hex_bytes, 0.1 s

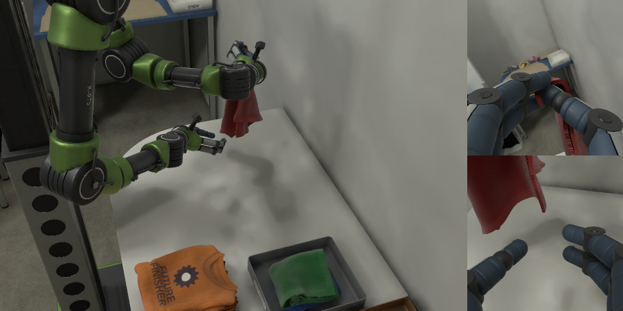R -50 967 1198, 70 47 53, 61 0 -80, 33, tips 0 -25 146, 12 24 147, -12 24 147. L 24 715 1301, -20 1 98, 87 45 18, 0, tips 0 2 145, 12 -3 146, -12 -5 146. Base. Camera 1152, 0 65 76, 100 0 0

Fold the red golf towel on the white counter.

800800800800800800BCE800800800800800800800800800800800800800800800FFF800800800800800800800800800800800800
